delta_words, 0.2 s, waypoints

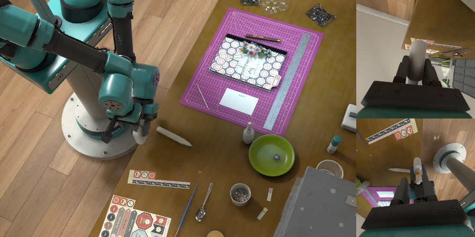R -275 1129 575, 0 100 0, -96 0 27, 29. L -270 1246 604, -20 64 -74, 96 0 -27, 31. Camera 1349, -10 88 46, 99 11 0

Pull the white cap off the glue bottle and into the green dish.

R down 10 away 7 L right 0 close 5
